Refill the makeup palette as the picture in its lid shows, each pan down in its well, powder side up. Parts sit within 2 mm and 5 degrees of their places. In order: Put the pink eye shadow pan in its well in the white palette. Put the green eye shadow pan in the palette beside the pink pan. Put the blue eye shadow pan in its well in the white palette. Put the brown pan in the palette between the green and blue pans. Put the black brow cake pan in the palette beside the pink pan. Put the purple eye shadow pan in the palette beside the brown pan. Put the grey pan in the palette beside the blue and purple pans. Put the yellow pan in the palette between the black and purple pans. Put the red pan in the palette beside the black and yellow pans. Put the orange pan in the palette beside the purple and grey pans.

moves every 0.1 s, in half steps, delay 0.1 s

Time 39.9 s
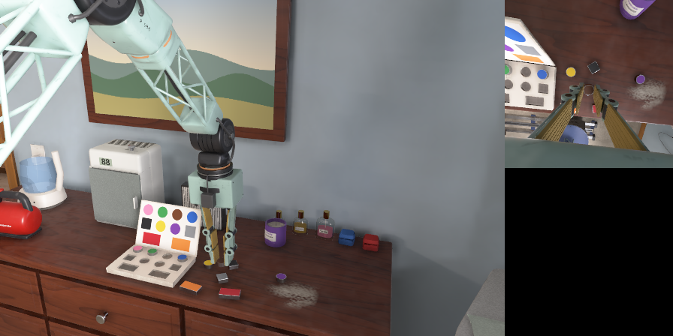C520 R475647490506600503595495468026e434485405

R406500540508498494500
R406502540506500495500
R407506542506500495500
R409508541505500496500
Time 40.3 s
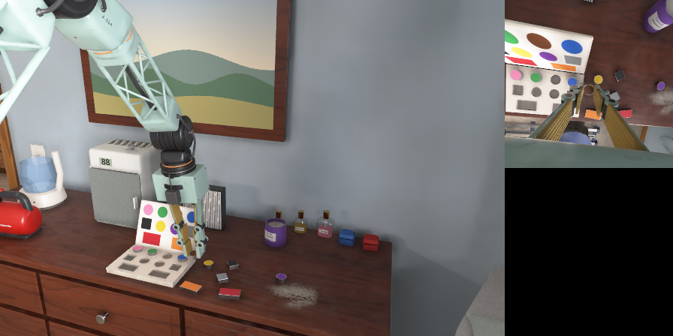C520 R455647499512599508594491468026e420484409

R419512534503500497500
R437512527
R460512518
R481510508
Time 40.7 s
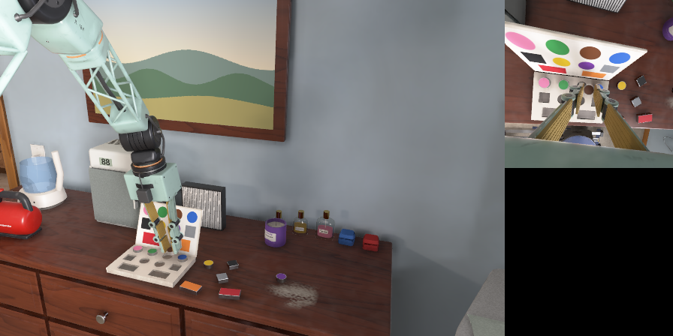C520 R439650506515598509594488468026e411487413

R494510502
hold
hold
R500500500
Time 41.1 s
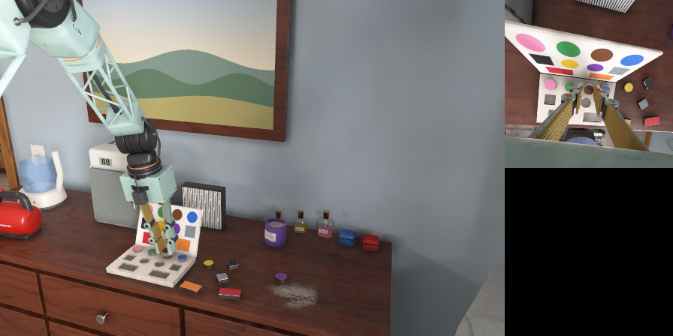C520 R438651507514599509594490468026e411487414

R501500502502500499500
hold
R500500500
hold
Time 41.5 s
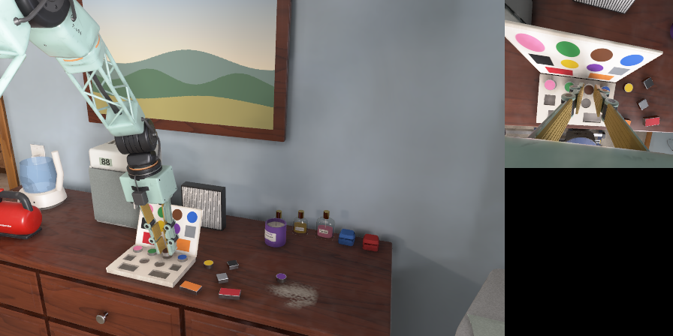C520 R438651507514598510594490468026e411487414

R500506500
R500512500
R497510500
R496506498497500503500
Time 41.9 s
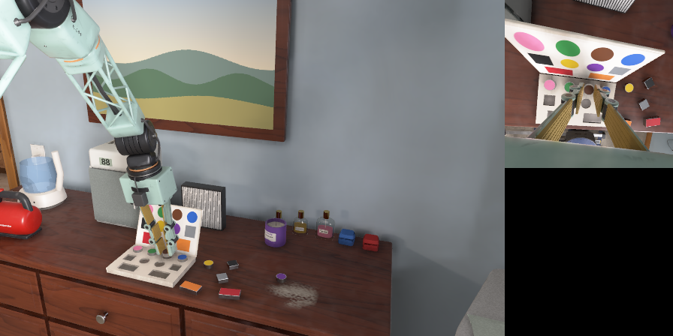C520 R438652507514598510594490468026e411488414

R499502498494500508500
R504506502490500516500
R507506502487500519500
R507506505487500519500
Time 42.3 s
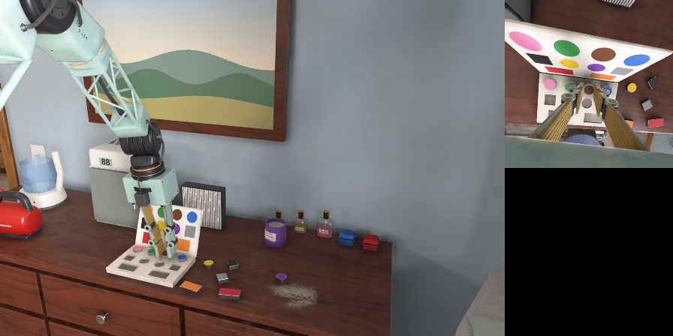C520 R438653507507600504595495468026e415492417

R503504503492500512500
R501502502
hold
hold
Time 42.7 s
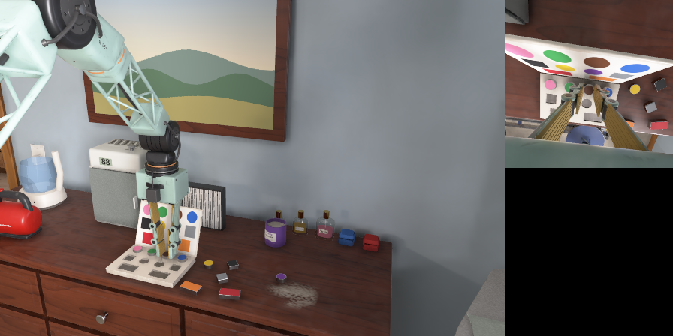C520 R439654507500600499595500469026e418495419

R500500500502500499510
hold
hold
hold
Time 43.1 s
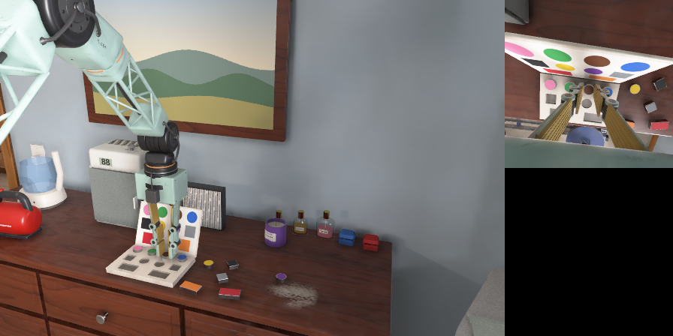C520 R439654507500600500595500469032e418494418

hold
hold
R500496500
R500490500
R505484496500496500500
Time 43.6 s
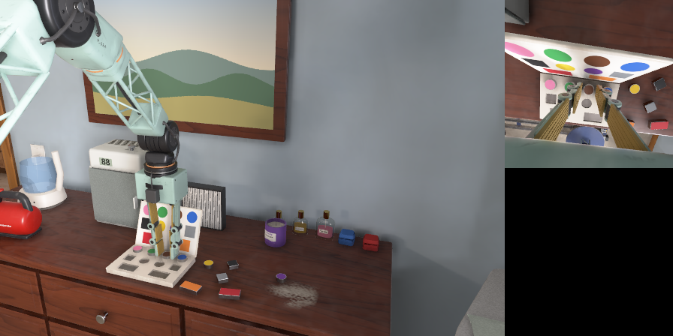C520 R439654507500600500595500469037e418494418

R513482494500492500503
R534480484500482500500
R555482475498472501500
R575488465498462501500
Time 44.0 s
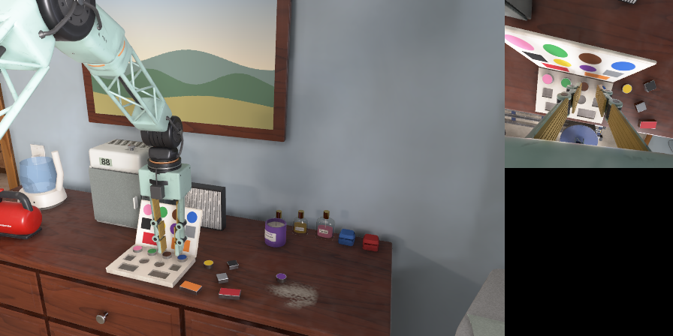C520 R443650505501600500598499478040e420492416

R591496462500456500500
R599500466500454500500
R604500475500454500500
R604506490499458498500
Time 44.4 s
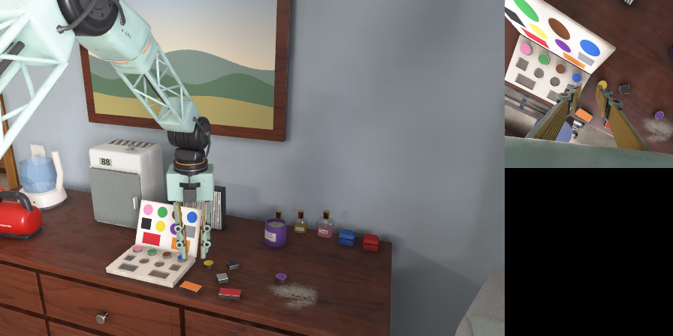C520 R466649497499600501599501515040e434490410

R602510506499466498500
R585514520499478498500
R567516527500488497500
R539516522
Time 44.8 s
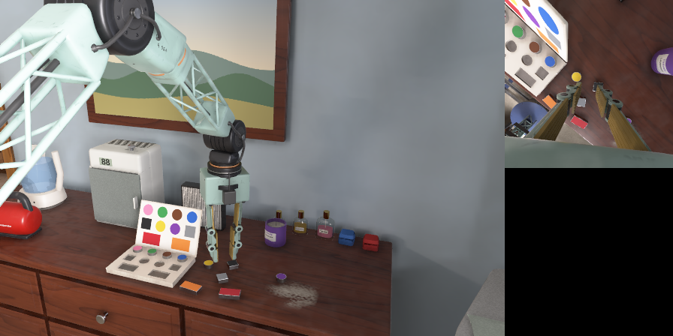C520 R484651500498600500594502533040e445499412

R519514513
R507510505
R501506502
hold
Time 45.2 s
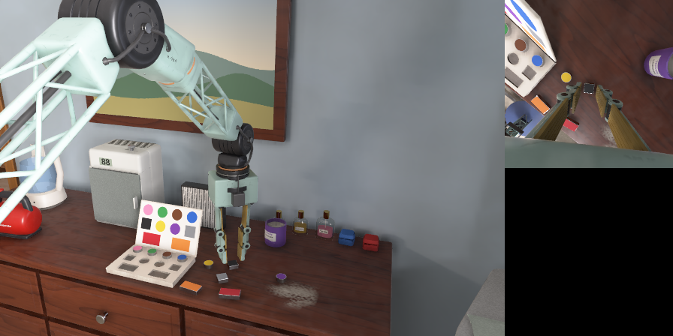C520 R487654501499600500594501533040e446502414

hold
hold
hold
R500508500500498500500
R502516499
